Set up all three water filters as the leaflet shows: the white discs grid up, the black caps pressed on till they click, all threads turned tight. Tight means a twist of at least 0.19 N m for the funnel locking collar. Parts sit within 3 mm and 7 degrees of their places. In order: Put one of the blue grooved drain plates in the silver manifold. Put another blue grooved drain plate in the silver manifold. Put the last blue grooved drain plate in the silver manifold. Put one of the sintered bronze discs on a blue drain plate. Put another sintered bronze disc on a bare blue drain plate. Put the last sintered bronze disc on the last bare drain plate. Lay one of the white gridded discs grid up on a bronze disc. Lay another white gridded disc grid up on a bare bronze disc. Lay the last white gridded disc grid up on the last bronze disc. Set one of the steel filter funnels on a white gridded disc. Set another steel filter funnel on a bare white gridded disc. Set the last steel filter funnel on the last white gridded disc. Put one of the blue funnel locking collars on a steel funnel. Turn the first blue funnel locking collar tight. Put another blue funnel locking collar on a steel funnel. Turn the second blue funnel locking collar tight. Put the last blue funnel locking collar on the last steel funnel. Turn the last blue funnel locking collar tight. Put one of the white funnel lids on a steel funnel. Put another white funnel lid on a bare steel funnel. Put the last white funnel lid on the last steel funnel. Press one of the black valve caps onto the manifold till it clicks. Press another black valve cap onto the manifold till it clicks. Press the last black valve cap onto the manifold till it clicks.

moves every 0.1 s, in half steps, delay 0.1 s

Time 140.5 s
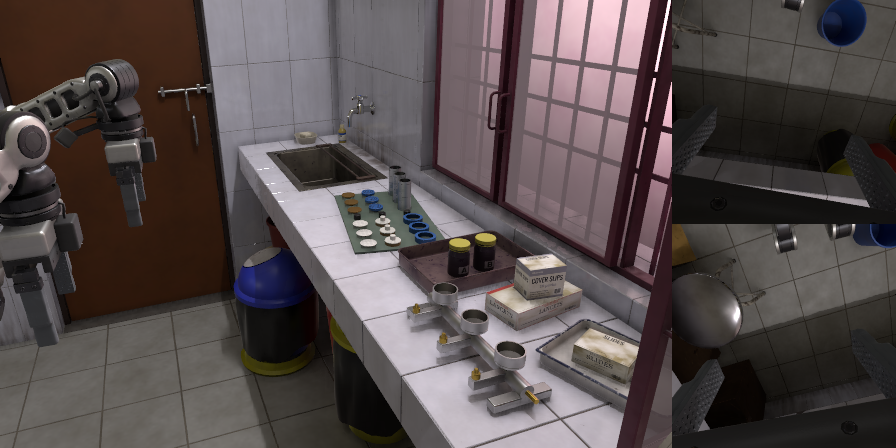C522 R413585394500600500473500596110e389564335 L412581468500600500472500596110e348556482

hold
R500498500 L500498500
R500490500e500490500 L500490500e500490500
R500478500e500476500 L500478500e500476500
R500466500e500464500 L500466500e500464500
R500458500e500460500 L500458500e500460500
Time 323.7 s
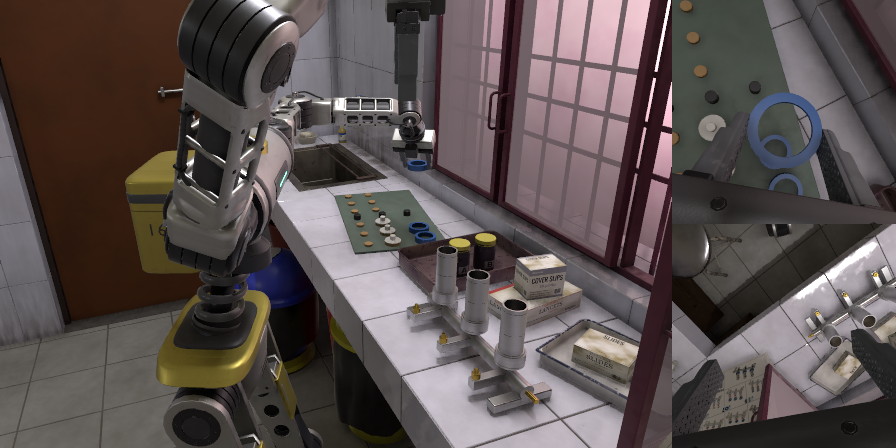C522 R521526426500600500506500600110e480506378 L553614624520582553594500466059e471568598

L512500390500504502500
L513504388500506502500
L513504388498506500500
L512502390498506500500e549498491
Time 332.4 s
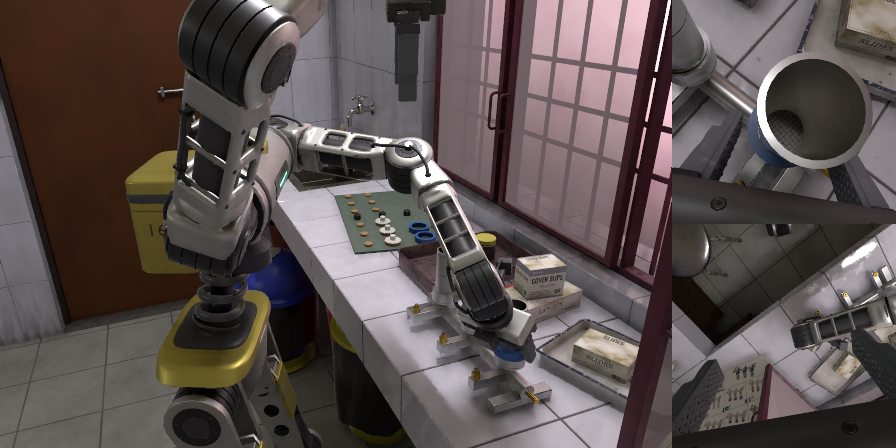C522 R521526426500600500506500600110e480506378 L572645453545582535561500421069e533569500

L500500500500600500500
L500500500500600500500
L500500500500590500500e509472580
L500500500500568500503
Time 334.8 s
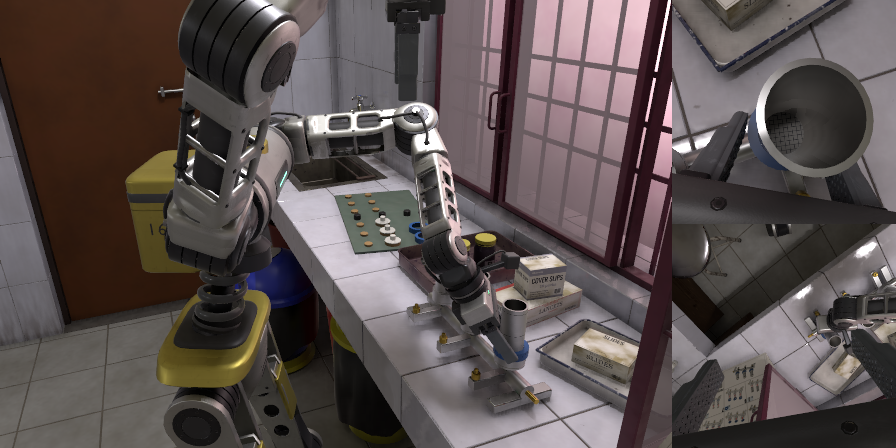C522 R521526426500600500506500600110e480506377 L572645453556583498496500400061e536564514

L500500500500400500500
L498500500500400500500
L498500498500412500500
L498500500502432500491
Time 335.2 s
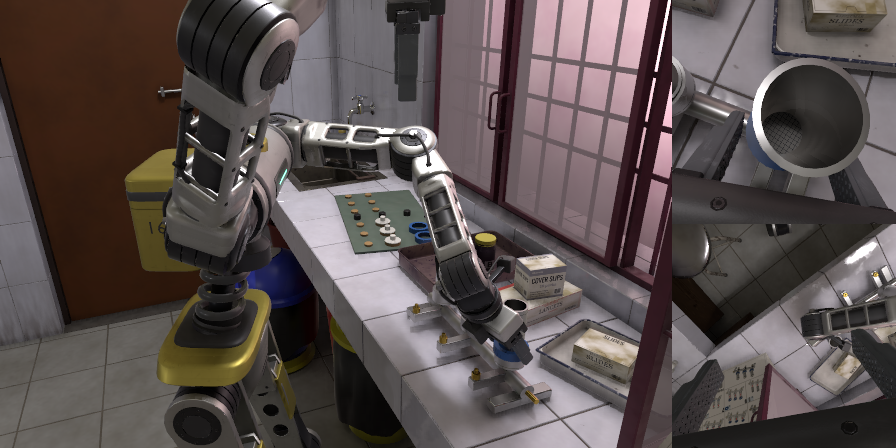C522 R521526425500600500506500600110e480505377 L572645453541583538569500427067e532572496

L500500502502486498500
L502500502500544498487
L502500502500582500500
L502500502500596500500
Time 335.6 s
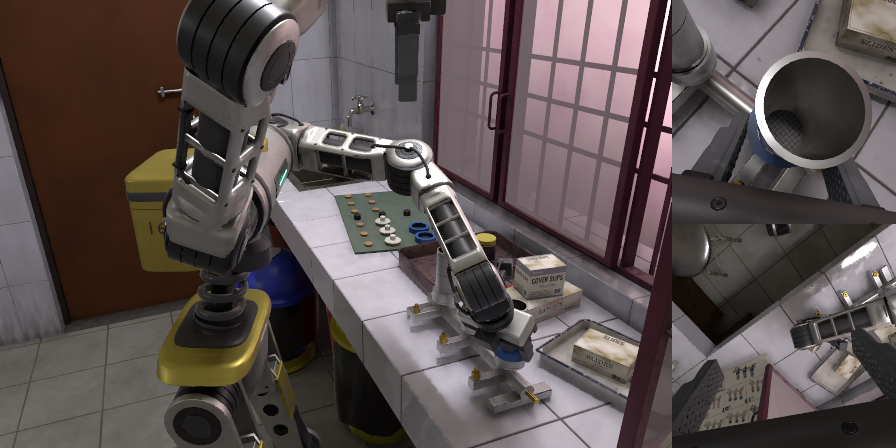C522 R521526425500600500506500600110e480506377 L572645453544582535561500421059e533570500

L502500502500600500493e523454587
L502500502500600500504
L502500500500590500500
L502500500500574500500e503476569
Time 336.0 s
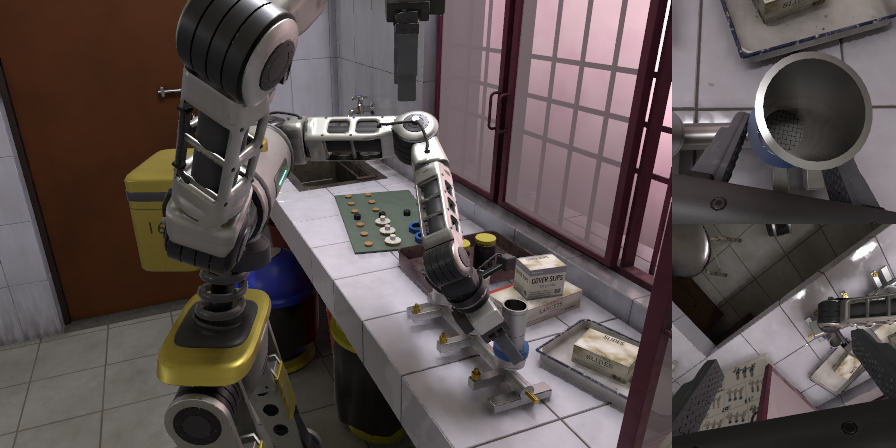C522 R521526426500600500506500600110e480506377 L572645453556582497494500400058e537562518

L502500500500546500500
hold
hold
hold
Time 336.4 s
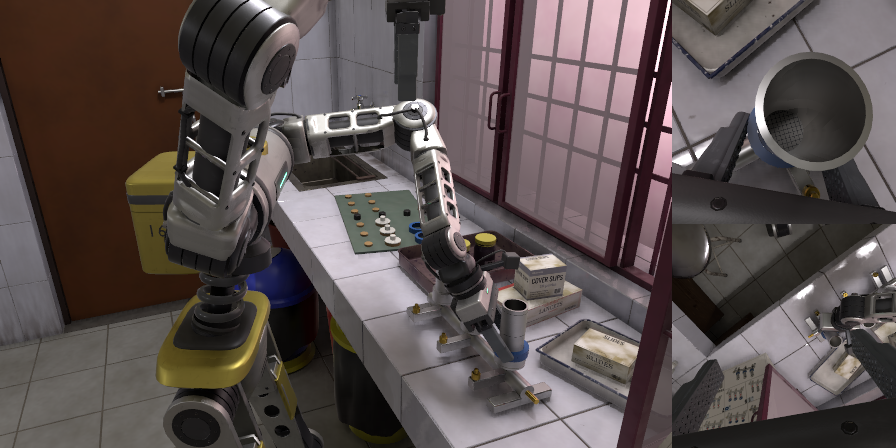C522 R521526426500600500506500600110e480506378 L572645453553583482468500405059e537560523

hold
hold
L502500500500470500510
L502500500500440500509e499516449
L502500498498416500500
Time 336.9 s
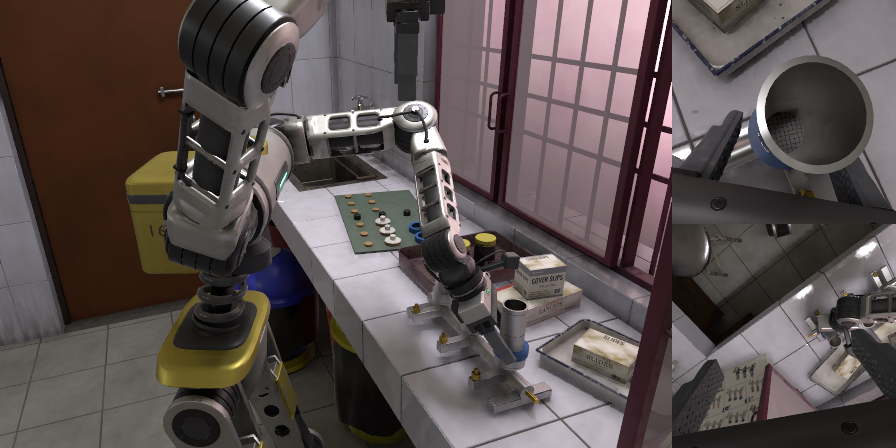C522 R521526426500600500505500600110e480506378 L572645453556583494488500401068e537562518

L500500498500404500500
L498502500500400500500
L498500500500402500500
L498498500500412500500
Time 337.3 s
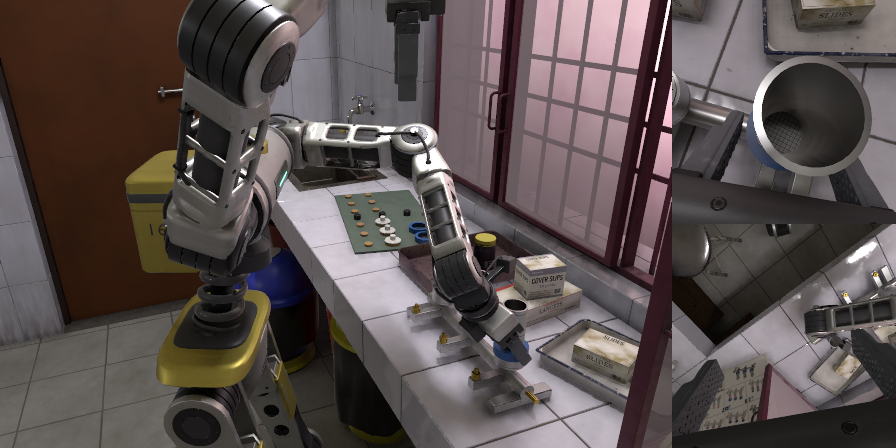C522 R521526426500600500506500600110e480506378 L572645453543583535563500422068e533571500

L498500500502432500490
L500500500502486500500
L500500502500544500493e518472533
L502500502498582500500
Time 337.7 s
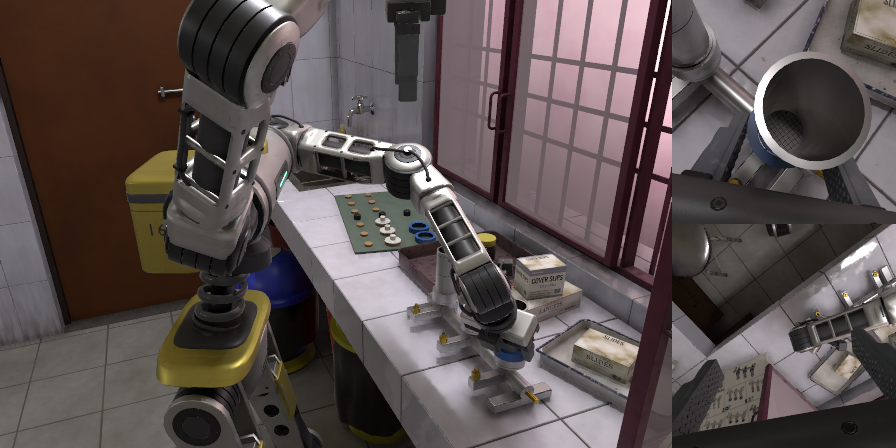C522 R521527425500600500506500600110e480506378 L572645453542582538567500426059e532572496

L502500502500596500493
L502500502500600500500
L502500500500600500500
L502500500500590500500
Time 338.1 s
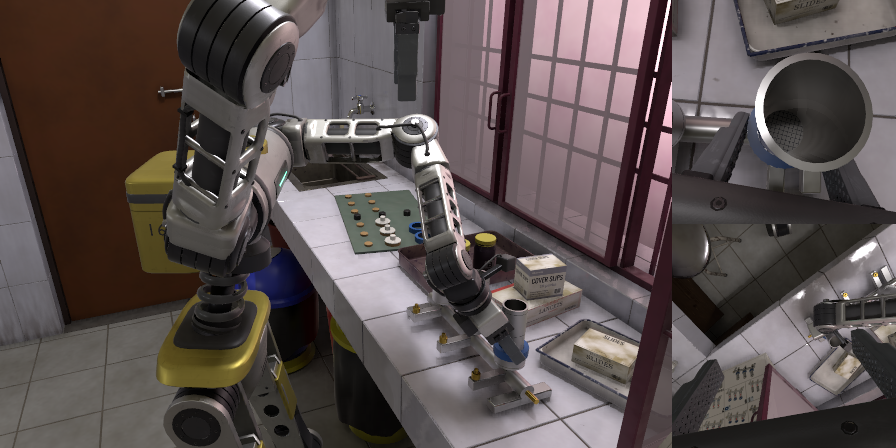C522 R521526426500600500506500600110e480506378 L572645453556583497494500400059e536564514

L502500500500570500510e503476560
L502500500500514500500
L502500500500458500500
L500500498500422500500
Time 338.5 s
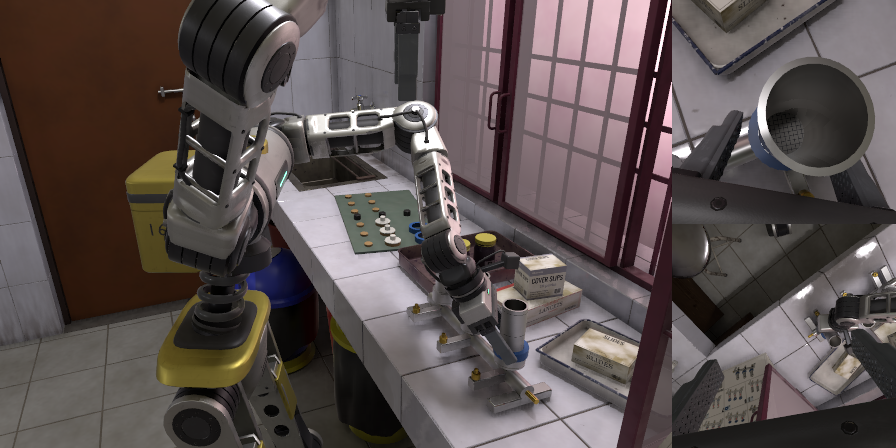C522 R521526426500600500506500600110e480506378 L572645453556583493488500401069e537562518

L500500500500406500500e488530415
L498500500500398500500
L498500500500400500500
L498500500500412500500
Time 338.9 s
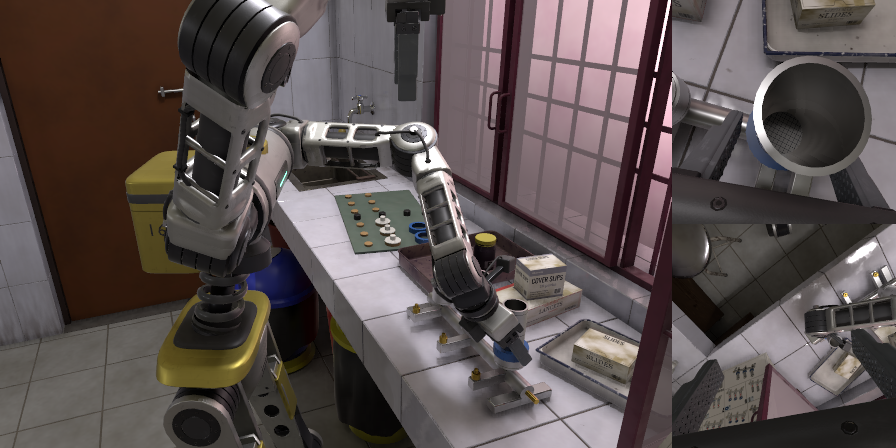C522 R521526425500600500506500600110e480506378 L572645453546583532557500418069e533570500

L500500500500432500489
L500500500500486500500
L502500502500544500483
L502500502500582500500
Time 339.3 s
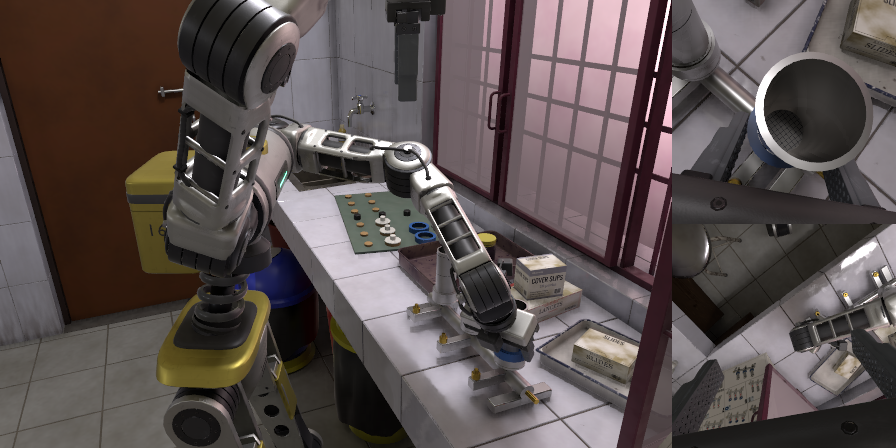C522 R521526425500600500506500600110e480506378 L572645453542583538567500426059e532572496

L502500502500596500500
L502500502500600500500
L502500500500600500500e514458587
L502500500500590498500
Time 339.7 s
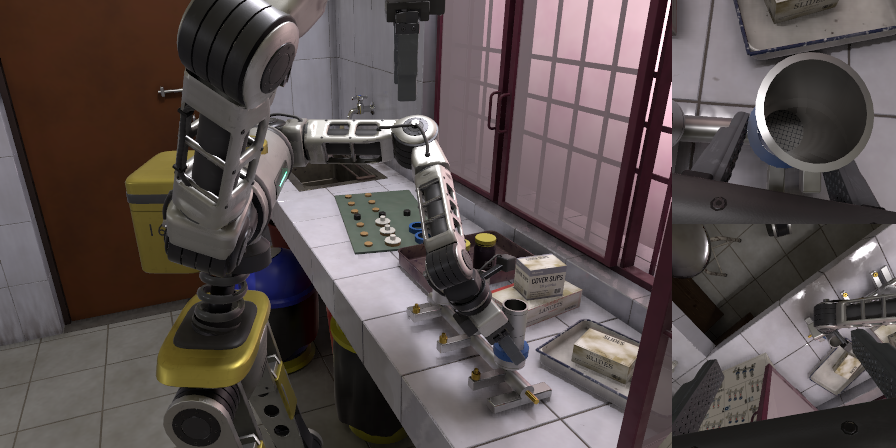C522 R521526426500600500506500600110e480506378 L572645453556583501502500400059e536563514

L502500500500570498510
L502500500500514500500
L502500500500458500500
L500500498500420500500e494522426
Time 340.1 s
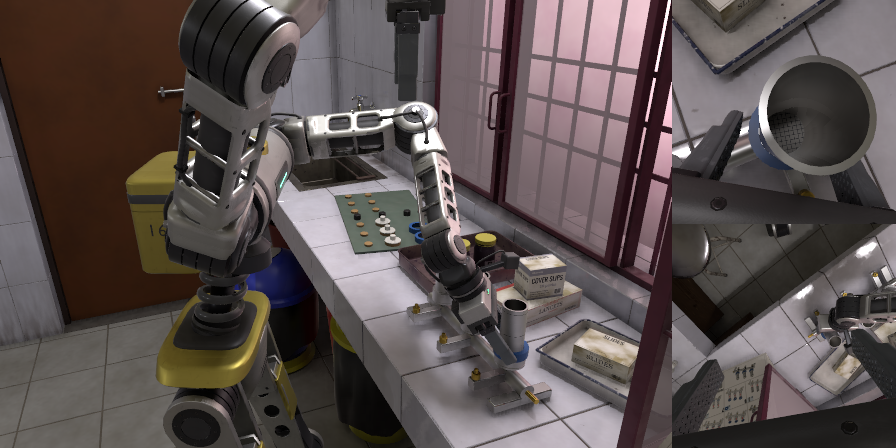C522 R521526426500600500506500600110e480506378 L572645453556583493488500401069e537563518

L500500500500404500500
L500500500500400500500
L498500500500402500500
L498500500500410500497
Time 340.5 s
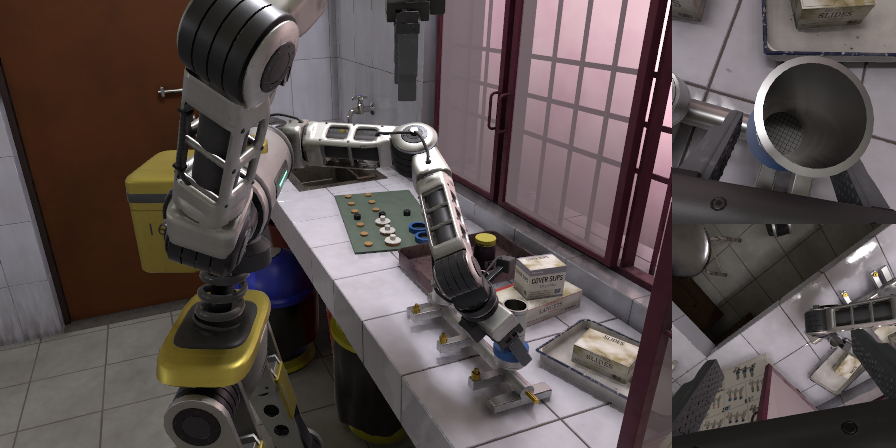C522 R521526426500600500506500600110e480506378 L572645453547583531556500417069e533570500

L498500500500432500489
L500500500502488500500
L500500500502544500492
L502500502500580500500
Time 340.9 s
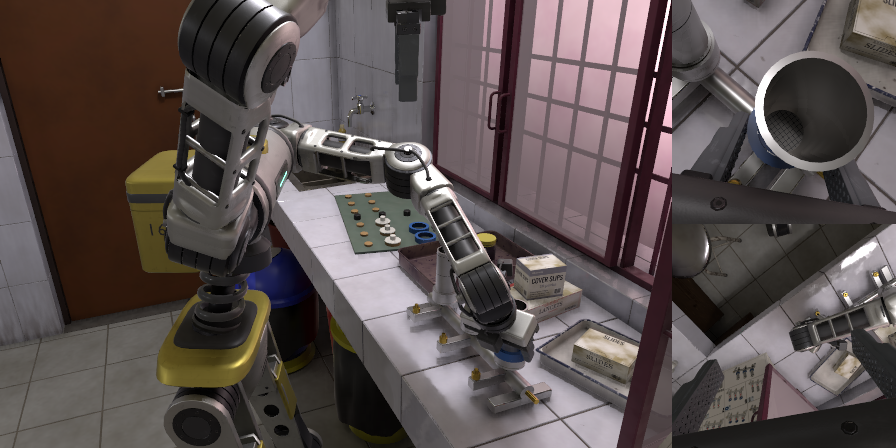C522 R521526425500600500506500600110e480506378 L572645453542582538567500426059e532573496

Re498500500 L502500502500596500500e528452582
L502500502500600500500
L502500500500598500504
L502500500500590500500
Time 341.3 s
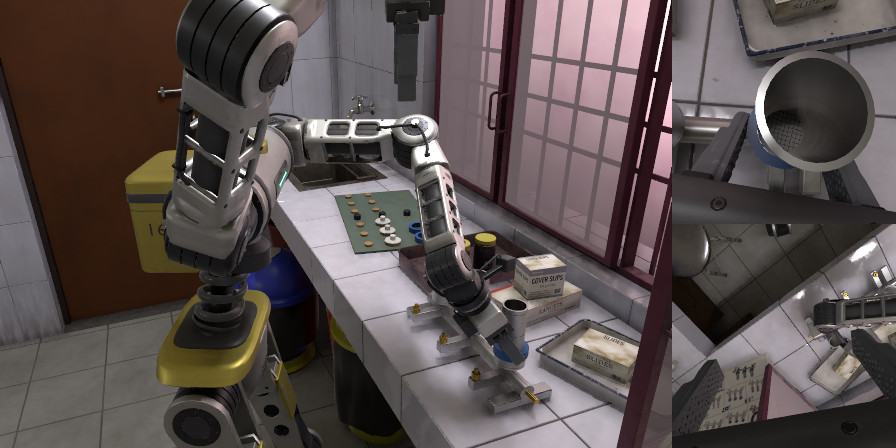C522 R521526426500600500506500600110e479506378 L572645453557582502503500400059e536564514

L502500500500576500500e504476562
L500500500500544500500
hold
hold
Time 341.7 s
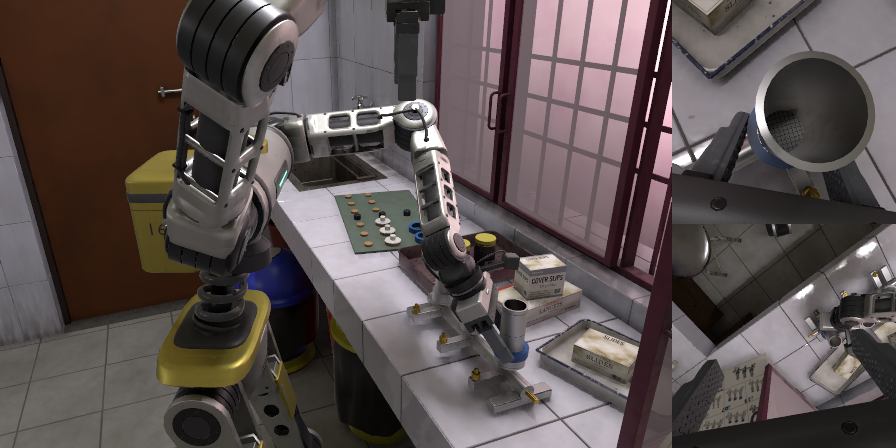C522 R521526426500600500506500600110e479506378 L572645453554582482467500405059e537560523

hold
L502500500500470500510
L502500500500440500508
L502500498500416500500e494526424
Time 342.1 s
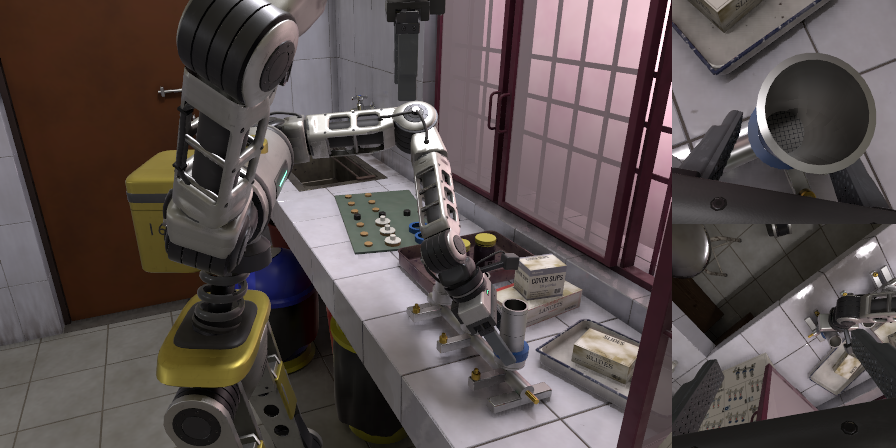C522 R521526426500600500506500600110e480506378 L572645453556582493488500401067e537563518

L500500500500404500500
L498498500500400500500
L498500500500402500500
L498500500500412500500
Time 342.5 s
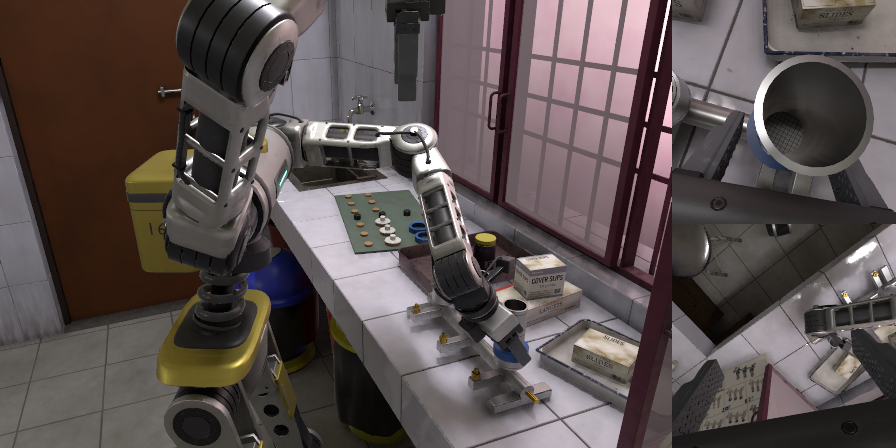C522 R521526426500600500506500600110e480506378 L572645453547583532556500417067e533571500

L500500500500432500491
L500500500500486500500
L500500502500544500493
L502500502500582500500
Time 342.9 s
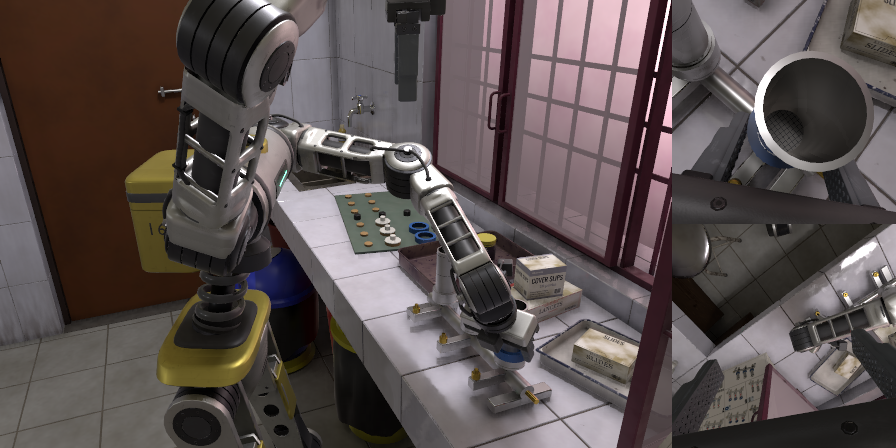C522 R521526425500600500506500600110e480506377 L572645453542583538567500426059e532573496

Re500502500 L502500502500596500500e527452580
L502500502500600500500
L502500500500598500500
L502500500500590500500
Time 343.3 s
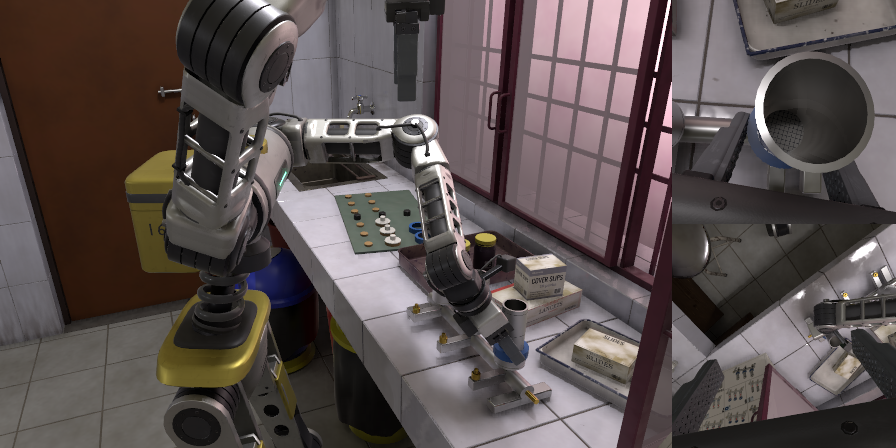C522 R521526426500600500506500600110e480506378 L572645453556583502502500400058e536564514

L502500500500570500510e503478560
L502500500500514500500
L502500500500458500504
L500500498500420500500e494526426
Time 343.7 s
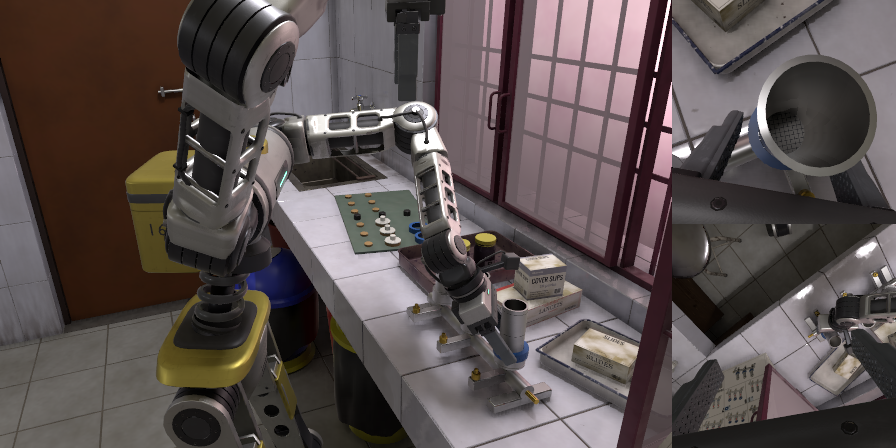C522 R521526426500600500506500600110e480506378 L572645453556583493488500401067e537563518

L500500500500404500500
L500500500500398500500
L498500500500400500500
L498500500500412500500
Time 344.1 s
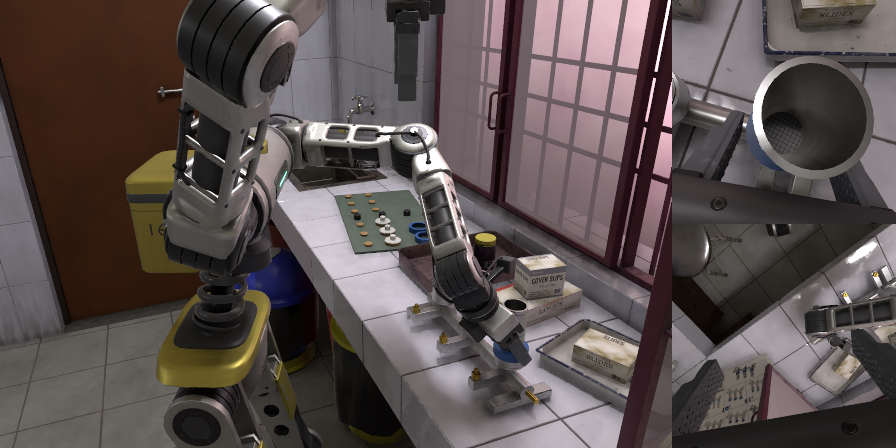C522 R521526426500600500506500600110e480506378 L572645453546583532557500418067e533571500

L498500500502432500491
L500500500502486500500
L500500500500544500493
L502500502500582498500
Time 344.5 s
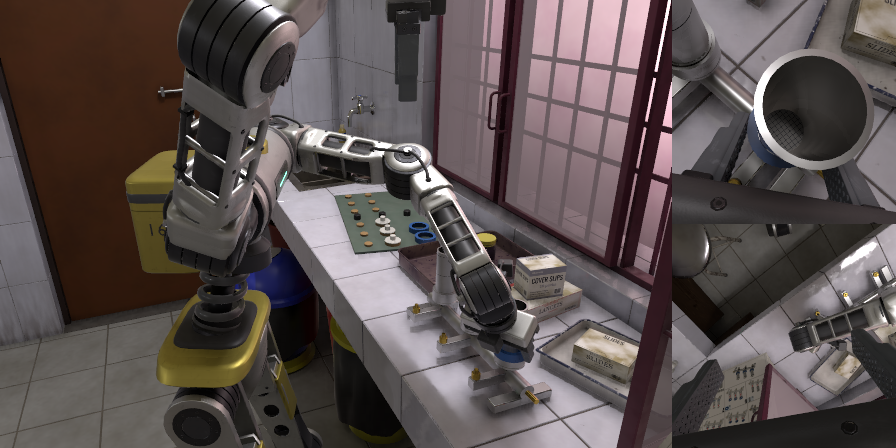C522 R521526425500600500506500600110e480506378 L572646453541583538567500426058e532573496

L502500502500596500500
L502500502500600500500e522452585
L502500502500600500500
L502500500500590500500
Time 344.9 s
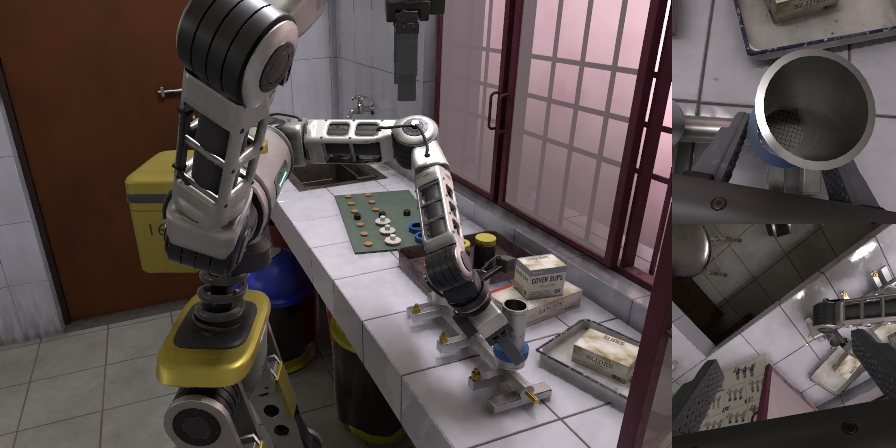C522 R521526426500600500506500600110e480506378 L572646453557582501502500400058e536564514

L502500500500570500510
L502500500500514500503
L502500500500458502500e497506464
L502500498500420502506
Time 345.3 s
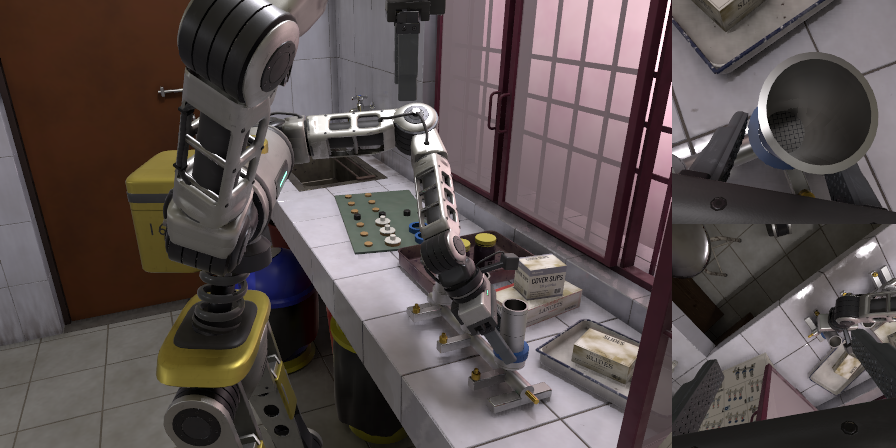C522 R521526426500600500506500600110e480506378 L572646453556583493488500401061e537563518

L500498500500404500500
L498500500500400500500
L498500500502402500500
L498500500502410500500
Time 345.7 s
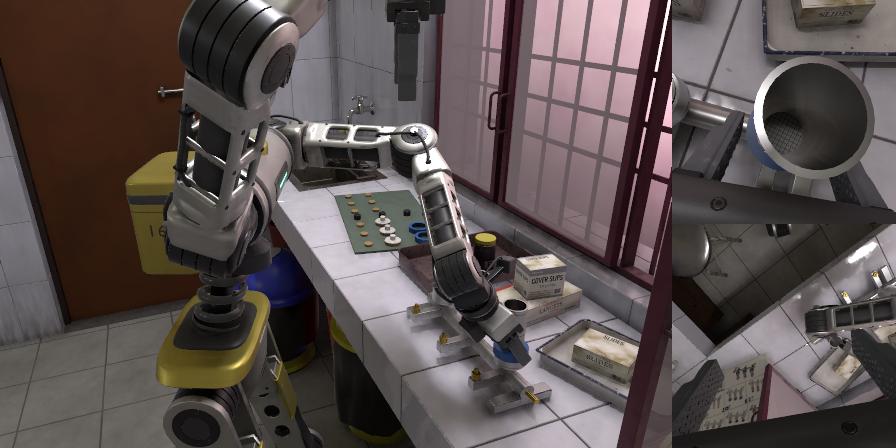C522 R521526426500600500506500600110e480506378 L572645453546583532556500417067e533571500

L498500500500432500491
L500500500500486498500
L502500502500542498493
L502500502500580500500
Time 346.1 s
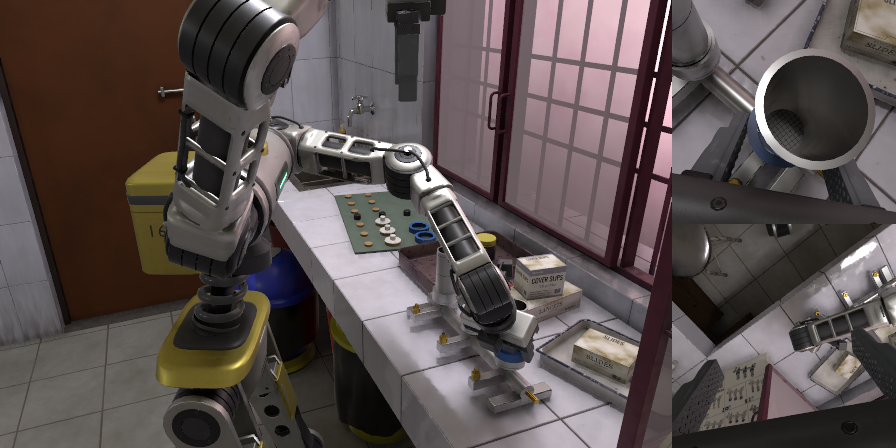C522 R521526425500600500506500600110e480506378 L572646453542583538567500426059e532573496

L502500502500596500493e527452580
L504500501500602500504
L502500502500600500500
L502500500500590500500
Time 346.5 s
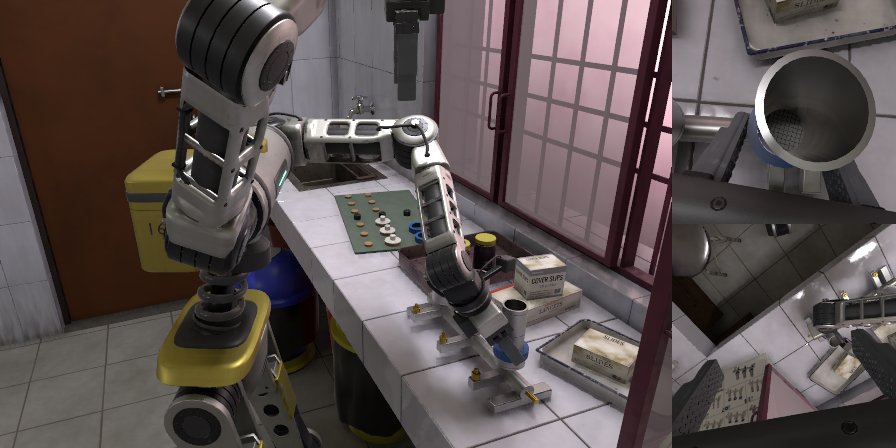C522 R521526426500600500506500600110e480506377 L572646453556583501502500400059e537564514

L502500500500574500500e504478562
L502500500500546500500
hold
hold
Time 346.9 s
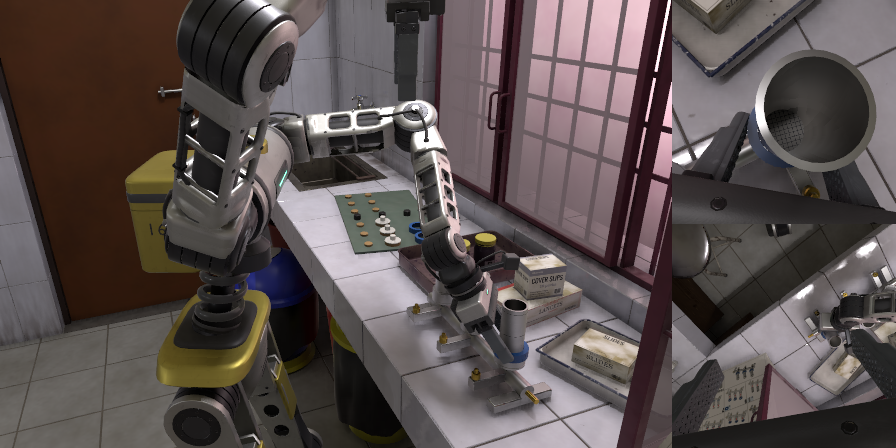C522 R521526426500600500506500600110e480506378 L572646453553583482467500405059e537561523

hold
L502500498500470500510
L504500499500438500508e498516445
L502500500500416500500
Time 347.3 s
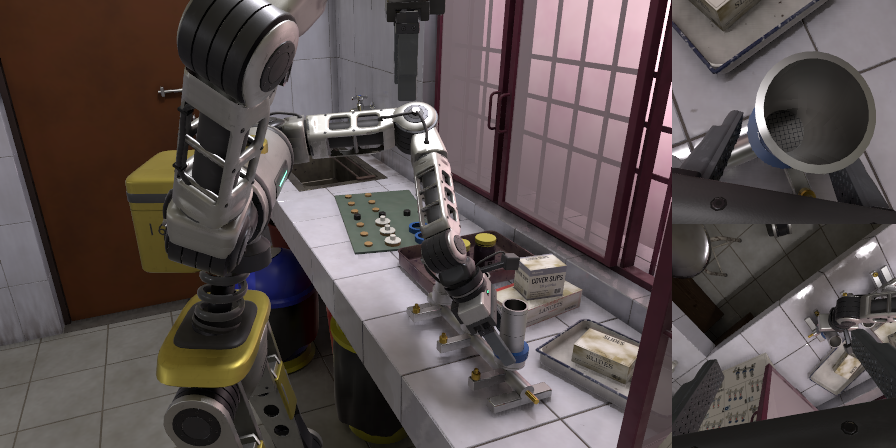C522 R521526426500600500506500600110e480506378 L572646453556583494488500401067e537563518

L500500500500406500500
L498500500500400500500
L498500500500402500500
L498500498502412500500
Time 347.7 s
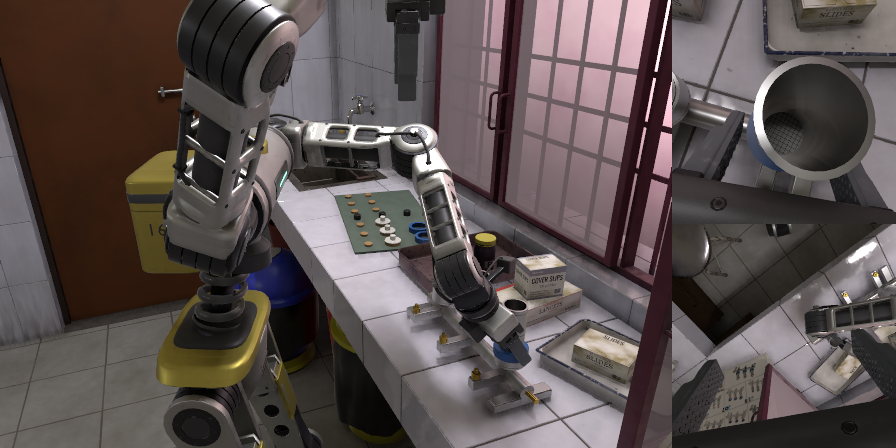C522 R521526426500600500506500600110e480506378 L572646453546583531556500417067e533571500

L500500498502432500491
L500500500500486498500
L502500502500542498493
L502500502500580500500
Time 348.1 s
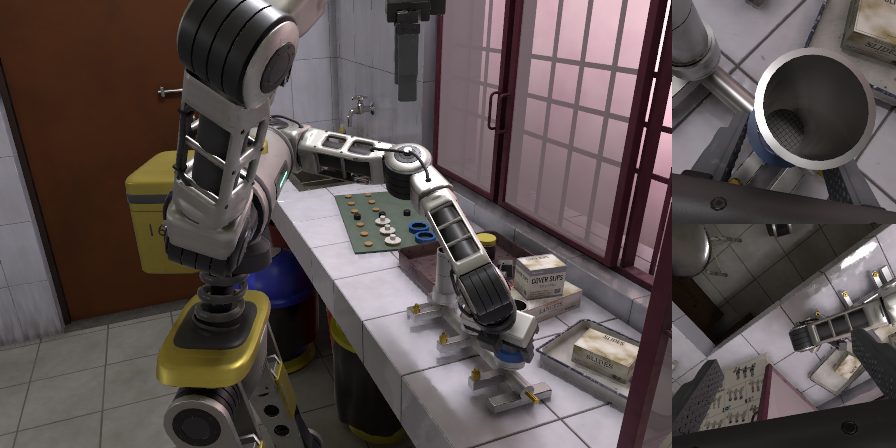C522 R521526426500600500506500600110e480506378 L572646453544582535562500421059e532573496

L502500502500596500493e530452584
L504500501500602500504
L504500501500600500500
L502500500500590500500e509468580
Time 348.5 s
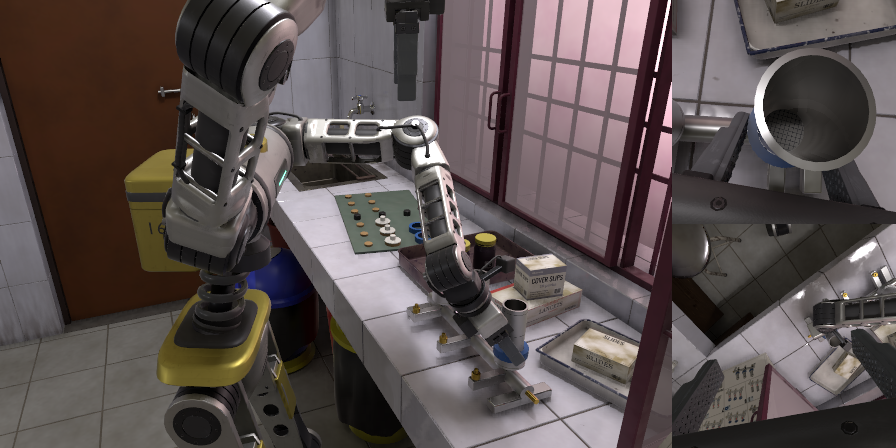C522 R521526426500600500506500600110e480506377 L572646453556583502502500400059e537564514

L502500500500570500510
L502500500500516500500
L502500500500458500500
L502500498500420500500e493522430
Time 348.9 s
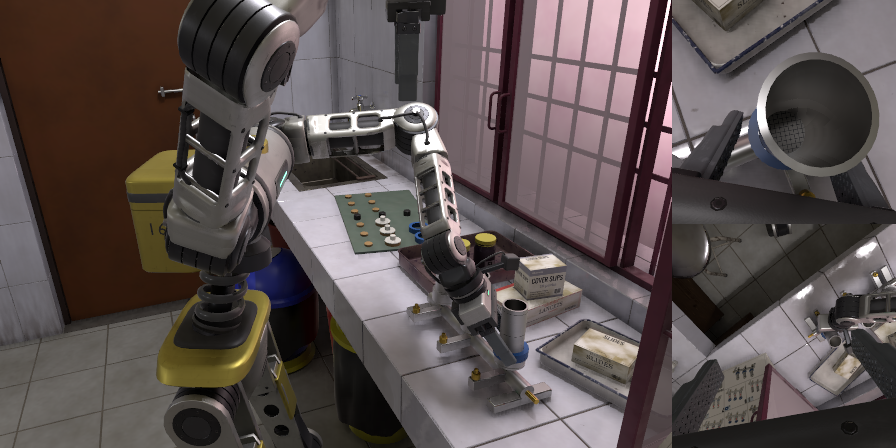C522 R521526426500600500506500600110e480506378 L572646453556583498496500400069e537563518

Re500500500 L500500500500404500500
L500498500500400500500
L498498500500402500500
L496502501500412500500
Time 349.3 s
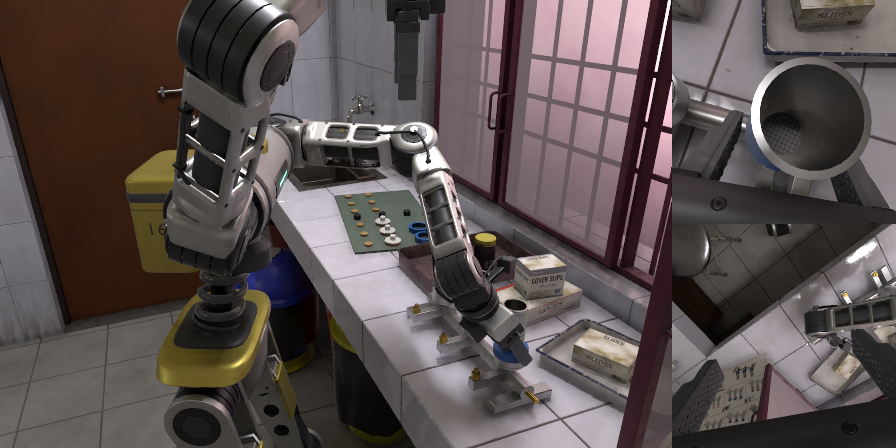C522 R521526426500600500506500600110e480506378 L572646453544583535563500422069e533570500

L500500500502432500489
L500500500502486500500
L500500500500542498488
L502500502498580498500
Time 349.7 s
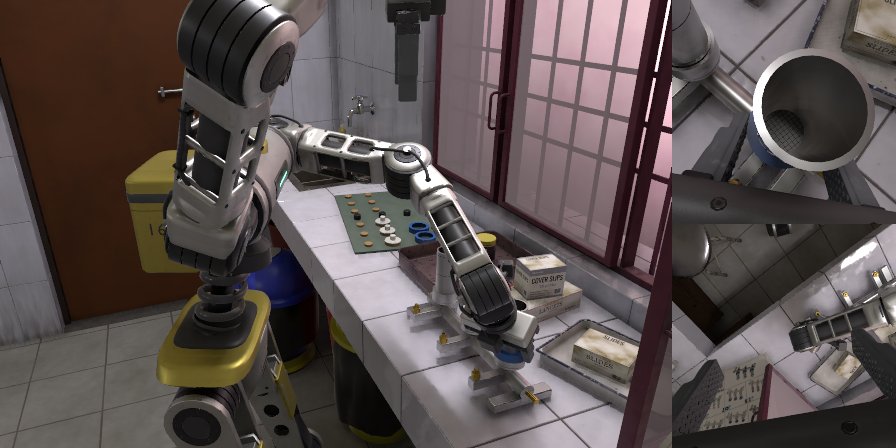C522 R521526425500600500506500600110e480506378 L572646453542582539567500426058e532572496

L502500502498596500500
L502500500500602500500
L502500500500600500500
L502500500500590500500e509468580
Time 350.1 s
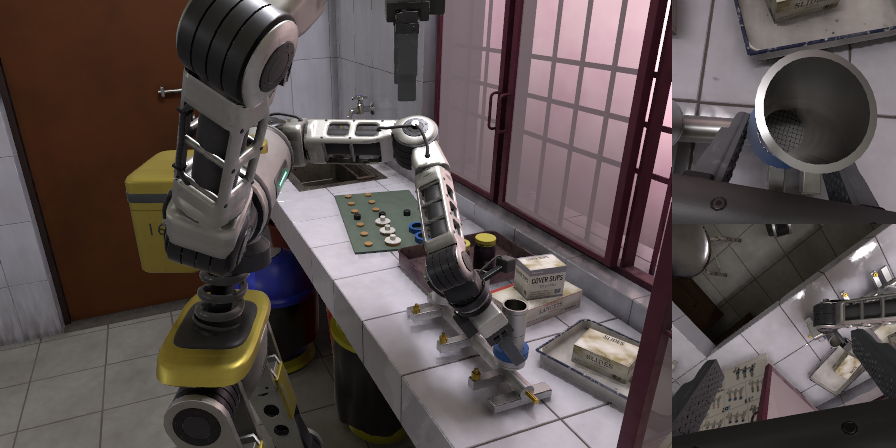C522 R521526426500600500506500600110e480506378 L572646453556583501503500400058e537564514

L502500500500570500510
L502500500500516500503
L500500500500458500500
L500500498500420500504e494526426
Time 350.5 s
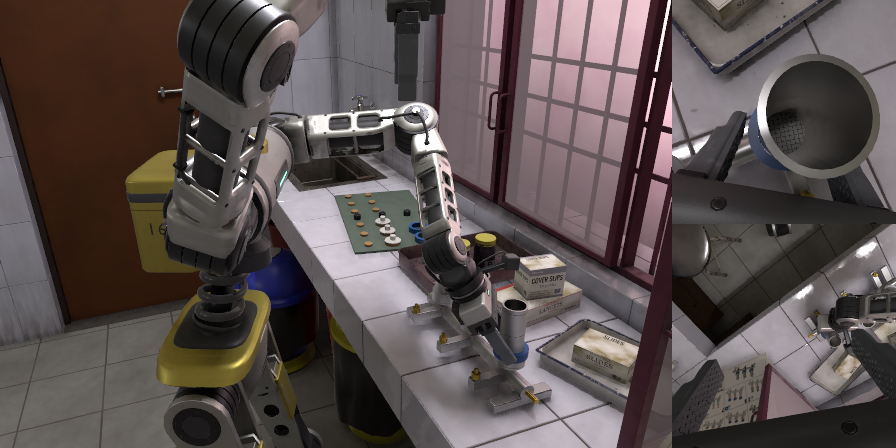C522 R521526426500600500506500600110e480506378 L572646453556583493488500401061e537563518

L500500500500404500500
L500500500500400500500
L498500500500400500500
L498500500502410500500
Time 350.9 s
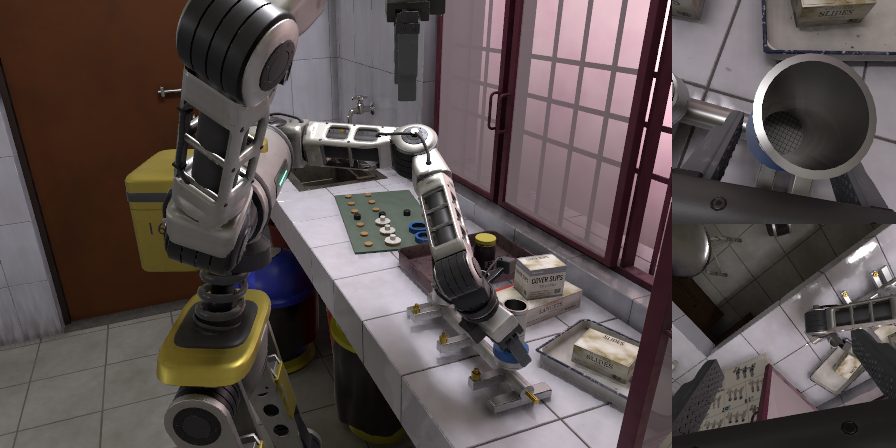C522 R521526426500600500506500600110e480506377 L572646453546583531556500417067e533571500

L498500500502432500491
L500500500500488500500
L502498502500544498485
L502500502500580498500
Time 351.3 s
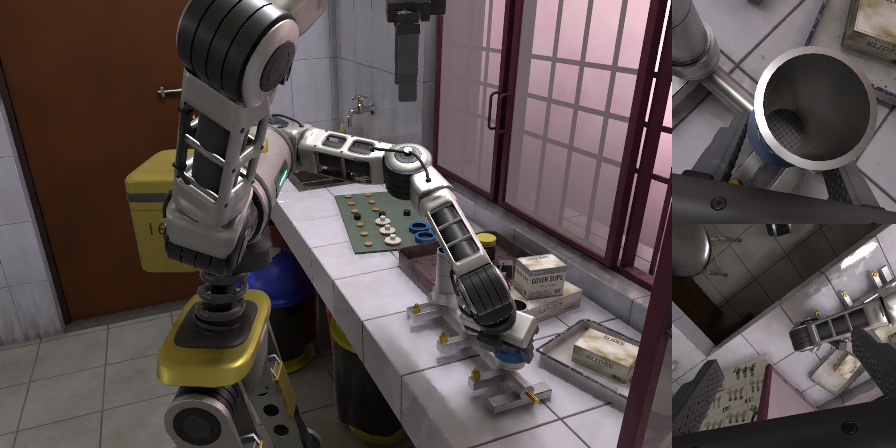C522 R521526425500600500506500600110e480506377 L572646453542583538567500426058e532573496

L502500502500594500500e530452582
L504500501500602500494
L504500501500602500500
L504500499500590500500
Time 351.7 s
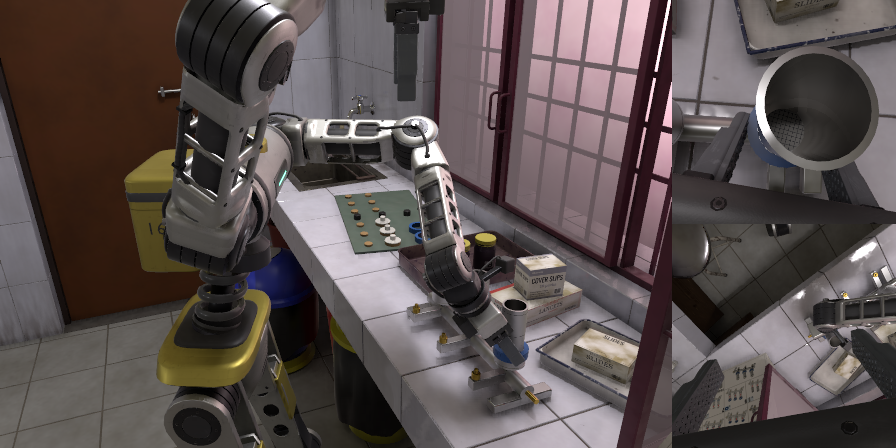C522 R521526426500600500506500600110e480506377 L572646453556583497494500400058e537564514

L502500500500574500500e504476562
L502500500500546500500
hold
hold
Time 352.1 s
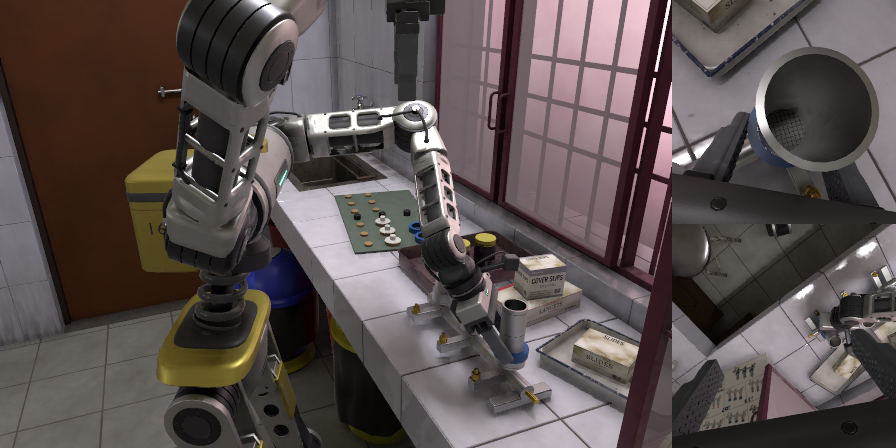C522 R521526426500600500506500600110e480506377 L572646453553583482468500405058e537561523

hold
L504500497500470500510
L504500497500440500509
L502500500500416500500e494526424
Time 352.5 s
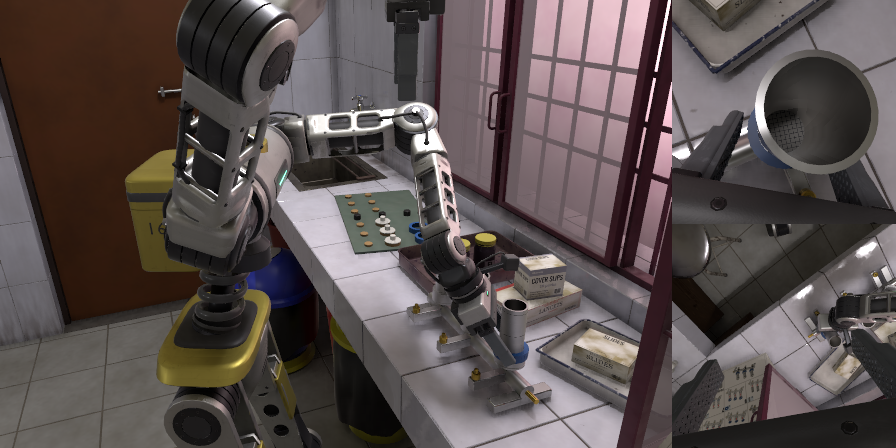C522 R521526426500600500506500600110e480506377 L572646453556583493488500401067e537563518

L500500500500404500500
L498500500500400500500
L498500500500402500500
L498500500500412500500
